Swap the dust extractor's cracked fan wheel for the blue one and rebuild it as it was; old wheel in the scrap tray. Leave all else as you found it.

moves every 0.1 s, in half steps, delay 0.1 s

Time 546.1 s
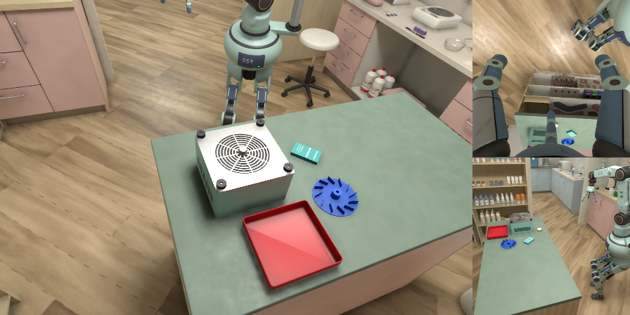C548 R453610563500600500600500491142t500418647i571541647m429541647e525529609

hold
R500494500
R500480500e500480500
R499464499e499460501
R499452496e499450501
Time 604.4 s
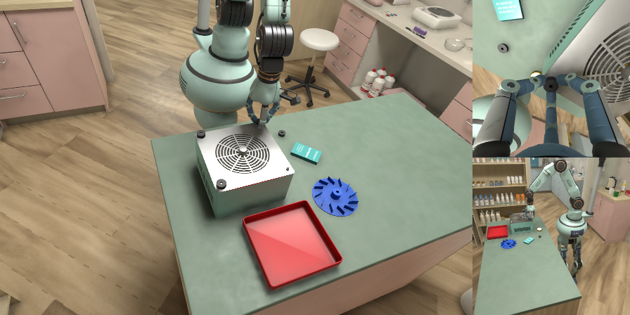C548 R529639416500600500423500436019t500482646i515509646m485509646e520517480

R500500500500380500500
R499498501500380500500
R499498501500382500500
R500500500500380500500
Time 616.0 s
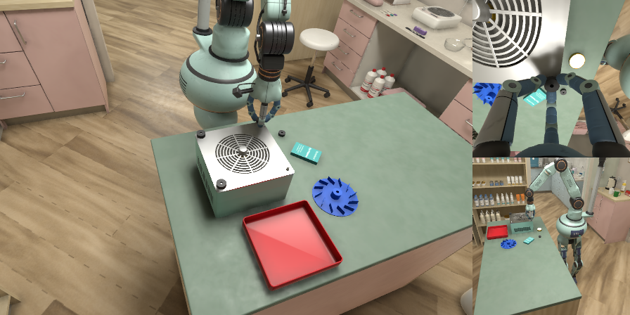C548 R529638416500600500512500599019t500483647i516508647m486509646e520517481

R499488501
R500476503500504500500i482489489m515493491
R505468517500528500500
R511470533500558500500
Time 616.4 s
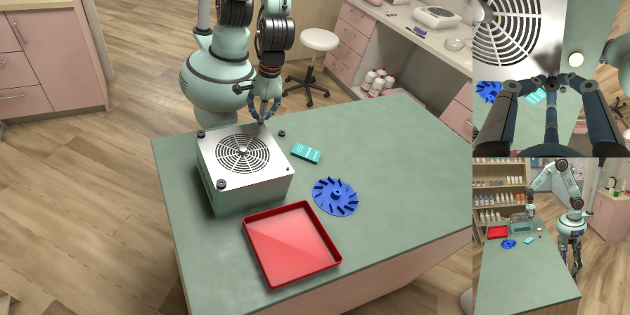C548 R529633419500600500526500597019t500483647i516508647m486509645e520515484

R520478555500586500500
R527490573500606500500
R529500582500616500500
R528512580501616499500m514493493
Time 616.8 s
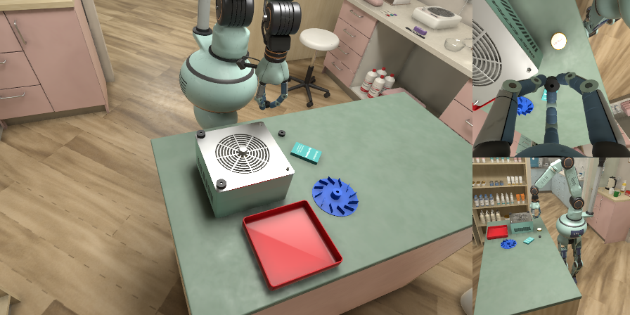C548 R534631432500600499580501560019t500483647i516508647m486509645e520510496

R525534575501620499500
R522556562501618499500
R517574545501618499500
R512582530501616499500
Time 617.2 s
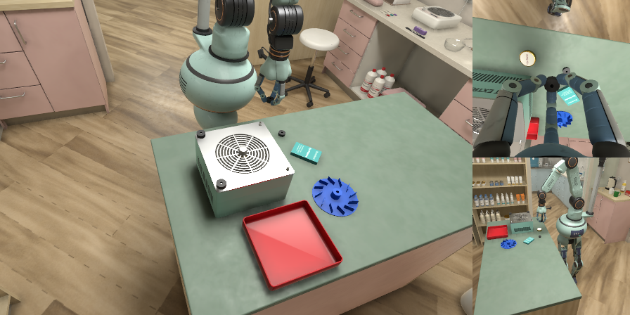C548 R539642445500600500597500476019t500483647i516509647m486509646e524510497

R508588520501620499500
R505588514500620500500
R502582509500616500500
R503576506500614500500
